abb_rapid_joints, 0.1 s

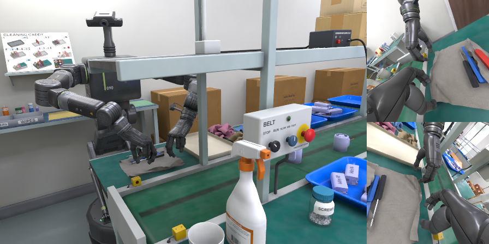R joints 87 26 -98 65 104 -42 -26, 620 -82 62, 0 1 -100, 55 84 1, 31, tips 15 24 125, 24 70 126, 7 70 125, -10 41 66, -22 39 59. L joints 83 24 -91 60 109 -48 -44, 614 67 57, 2 -3 -100, -37 93 -4, 44, tips 15 -18 124, 24 -76 125, 6 -76 125, -10 -40 66, -22 -40 59. Torso joints 246. Base. Camera 1483 -398 461, -83 48 -27, 51 86 -5
T_ROB_R: MoveAbsJ [86.8,26.4,-97.8,65.3,104.0,-41.7,-25.6], vmax, fine, tool0;
T_ROB_R: g_MoveTo 30.8;
T_ROB_R: Set_thumb [14.7,23.9,124.6];
T_ROB_R: Set_index [23.9,69.9,125.6];
T_ROB_R: Set_middle [6.5,69.6,125.1];
T_ROB_R: Set_ring [-9.7,40.5,65.9];
T_ROB_R: Set_little [-21.5,38.6,59.4];
T_ROB_L: MoveAbsJ [82.6,24.1,-90.8,60.3,109.2,-47.6,-43.6], vmax, fine, tool0;
T_ROB_L: g_MoveTo 43.7;
T_ROB_L: Set_thumb [15.1,-17.6,124.1];
T_ROB_L: Set_index [23.6,-76.3,125.2];
T_ROB_L: Set_middle [6.4,-76.1,125.3];
T_ROB_L: Set_ring [-10.2,-40.1,65.9];
T_ROB_L: Set_little [-21.8,-39.5,59.4];
Set_torso [245.6];
Set_base [0.0,0.0,0.0];

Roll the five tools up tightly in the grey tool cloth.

T_ROB_R: MoveAbsJ [89.1,26.9,-102.8,69.7,96.0,-36.4,-8.8], vmax, fine, tool0;
T_ROB_R: g_MoveTo 31.0;
T_ROB_R: Set_thumb [14.9,24.3,124.6];
T_ROB_R: Set_middle [6.5,69.7,125.1];
T_ROB_R: Set_ring [-9.8,40.8,65.7];
T_ROB_R: Set_little [-21.3,38.6,59.4];
T_ROB_L: MoveAbsJ [82.6,23.7,-91.4,59.9,108.4,-47.0,-42.3], vmax, fine, tool0;
T_ROB_L: g_MoveTo 43.4;
T_ROB_L: Set_thumb [15.2,-17.5,124.1];
T_ROB_L: Set_index [23.6,-76.4,125.1];
T_ROB_L: Set_middle [6.4,-76.0,125.2];
T_ROB_L: Set_ring [-10.3,-40.3,65.4];
T_ROB_L: Set_little [-20.9,-39.4,58.9];
Set_base [0.0,-0.1,0.0];
